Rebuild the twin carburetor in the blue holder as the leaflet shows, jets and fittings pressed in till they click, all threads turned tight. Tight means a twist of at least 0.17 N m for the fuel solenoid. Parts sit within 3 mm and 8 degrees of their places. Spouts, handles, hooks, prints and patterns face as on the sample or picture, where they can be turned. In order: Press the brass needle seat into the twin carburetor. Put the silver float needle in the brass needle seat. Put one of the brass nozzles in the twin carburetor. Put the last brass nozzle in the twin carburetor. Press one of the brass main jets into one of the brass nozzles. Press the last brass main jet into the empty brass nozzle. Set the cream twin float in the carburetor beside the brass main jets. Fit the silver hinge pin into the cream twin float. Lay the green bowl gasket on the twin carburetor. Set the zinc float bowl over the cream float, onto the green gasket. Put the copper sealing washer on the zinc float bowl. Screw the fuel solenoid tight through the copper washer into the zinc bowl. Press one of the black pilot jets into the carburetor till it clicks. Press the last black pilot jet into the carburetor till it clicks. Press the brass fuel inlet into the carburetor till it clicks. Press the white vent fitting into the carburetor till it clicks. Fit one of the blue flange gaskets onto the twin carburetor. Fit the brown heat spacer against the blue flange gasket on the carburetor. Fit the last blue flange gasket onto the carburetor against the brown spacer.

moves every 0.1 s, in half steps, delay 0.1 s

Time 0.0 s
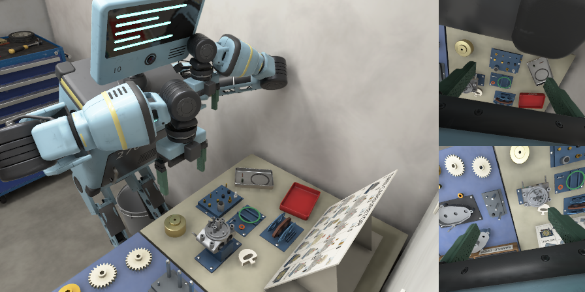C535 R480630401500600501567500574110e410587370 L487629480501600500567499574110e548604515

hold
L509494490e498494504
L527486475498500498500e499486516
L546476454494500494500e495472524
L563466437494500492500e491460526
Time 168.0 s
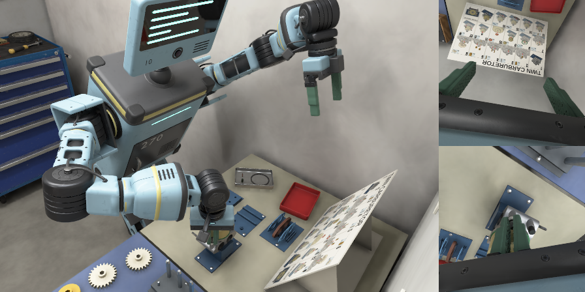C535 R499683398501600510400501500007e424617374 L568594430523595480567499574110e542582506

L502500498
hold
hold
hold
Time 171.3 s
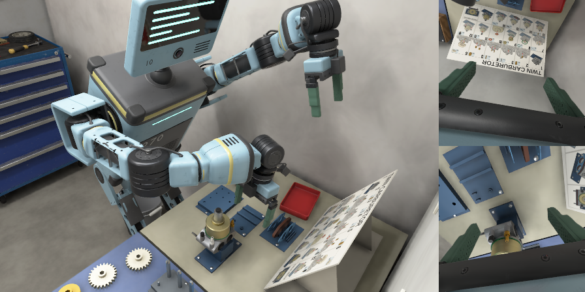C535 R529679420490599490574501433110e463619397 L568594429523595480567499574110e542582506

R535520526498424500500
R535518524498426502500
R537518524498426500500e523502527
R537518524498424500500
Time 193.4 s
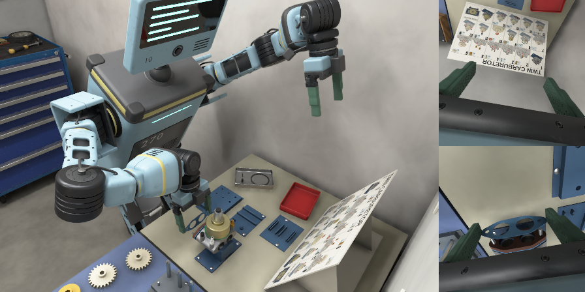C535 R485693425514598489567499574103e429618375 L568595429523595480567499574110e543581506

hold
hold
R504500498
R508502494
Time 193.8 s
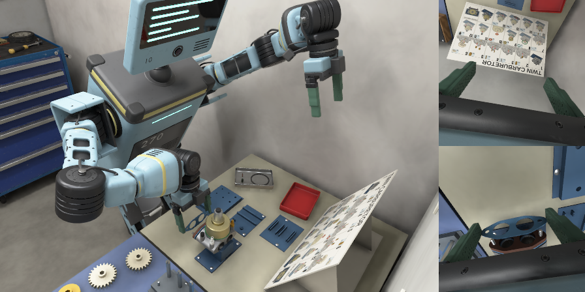C535 R486693425514598488567499574103e429618375 L568594429523595480567499574110e543581506

R508502494500502500500
R508502494
R508500494
R508500492
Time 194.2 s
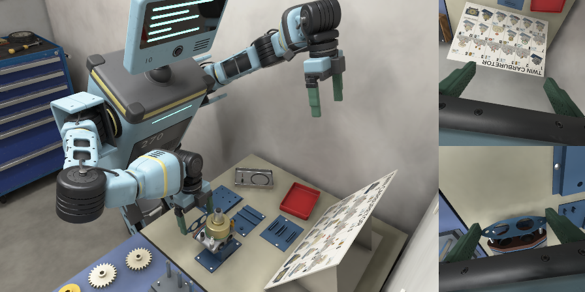C535 R487694424514598488568499573103e429618375 L568594429523595480567499574110e543581506

R508500492
R508500494
R508500494
R508500494
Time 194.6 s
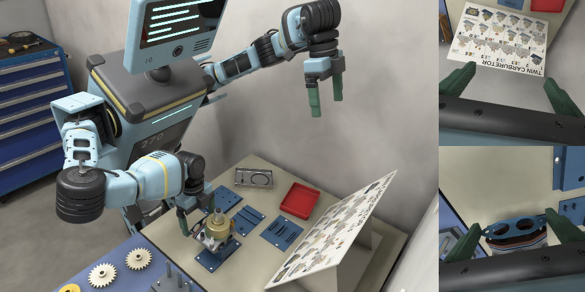C535 R489693422514598488568499573103e429618375 L568594429523595480567499574110e543581506

R508500492
R510500492
R510500492
R508500494500500500510
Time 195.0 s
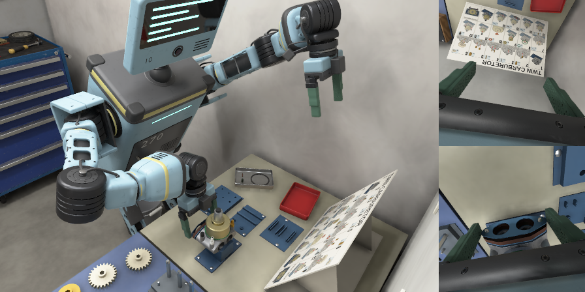C535 R490693421514598488568499573103e429619375 L568594429523595480567499574110e543581506

hold
hold
hold
hold
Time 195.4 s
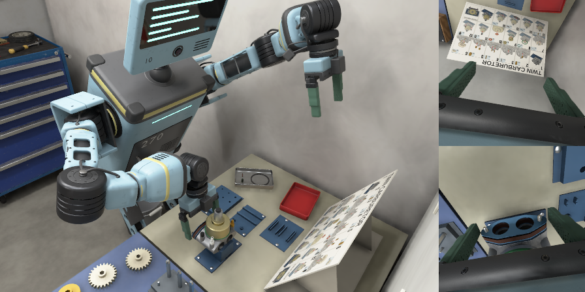C535 R491694420514598488568499573110e429619375 L568594429523595480567499574110e543581506

hold
R498500500
R496500504
R492500506
R492500506
R494500504
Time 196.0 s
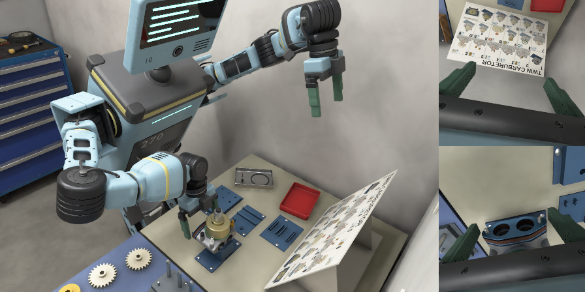C535 R490693421514598488568499573110e429619375 L568594429523595480567499574110e543581506

hold
hold
R500500500500500500484
hold
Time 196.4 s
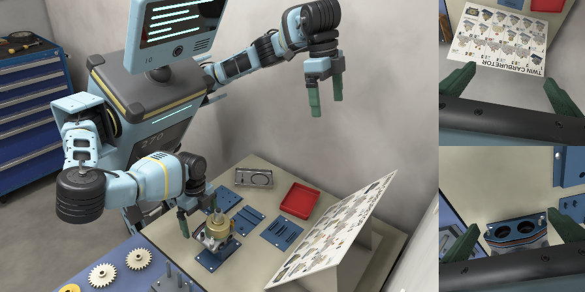C535 R490693421514598488568499573110e429619375 L568594429523595480567499574110e543581506

hold
hold
hold
R504500498
R506500494
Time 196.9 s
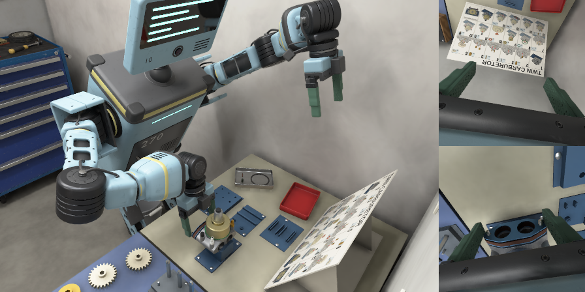C535 R490693421514598488568499573094e429619375 L568594429523595480567499574110e543581506

R508500494
R508500494
hold
R502500498
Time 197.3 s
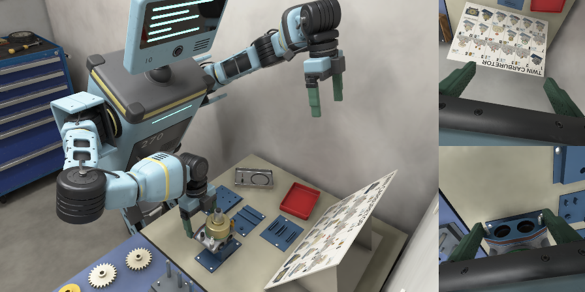C535 R491694420514598488568499573094e429619375 L568594429523595480567499574110e543581506

hold
hold
R488490509498500500516
R475474521
R467446530e490464501
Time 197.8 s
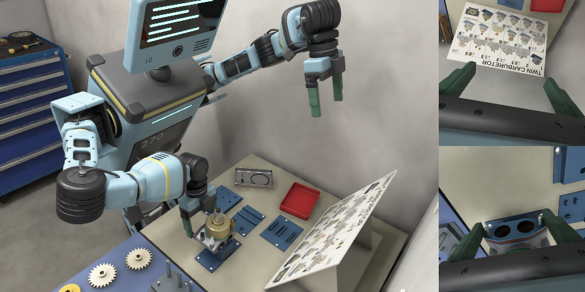C535 R490693421514598488568499574094e429618375 L568594429523595480567499574110e543581506

R467424530e484450503
R475430523e486452505
R481450517
R490472508502500500500
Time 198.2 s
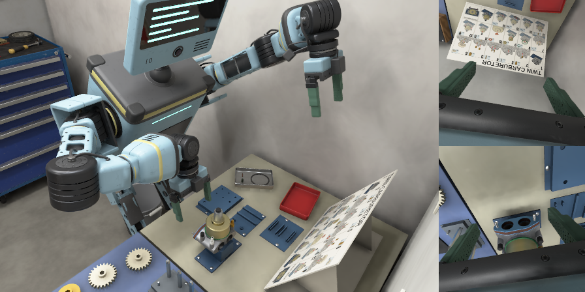C535 R484680426514598487568499574110e427610376 L568594429523595480567499574110e542582506

hold
hold
R500502500
hold
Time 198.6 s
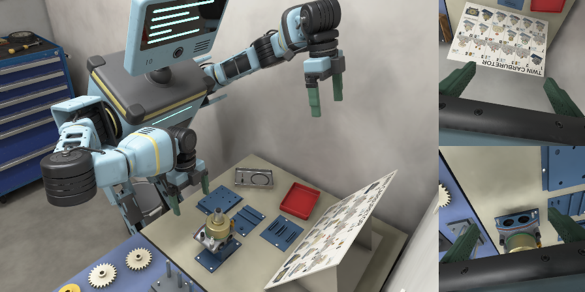C535 R483676427515598488568499573110e425608376 L568594429523595480567499574110e542582506

hold
hold
hold
hold
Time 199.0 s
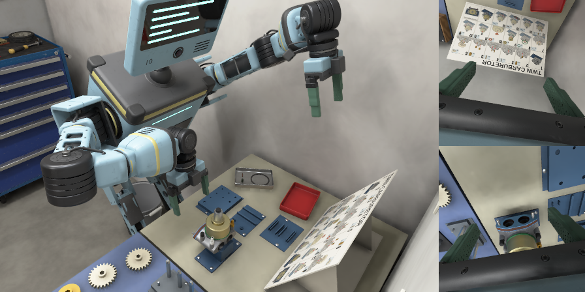C535 R483676427514598488568499574110e425608376 L568594429523595480567499574110e542582506

hold
hold
hold
hold
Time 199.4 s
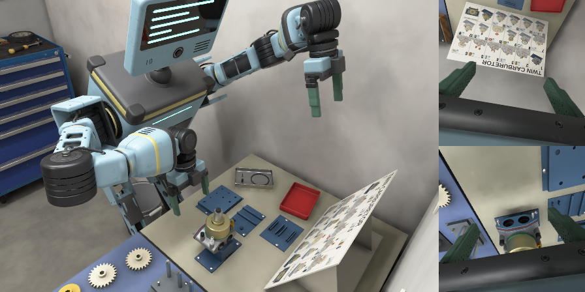C535 R483676427514598488568499574110e425608376 L568594429523595480567499574110e542582506

done
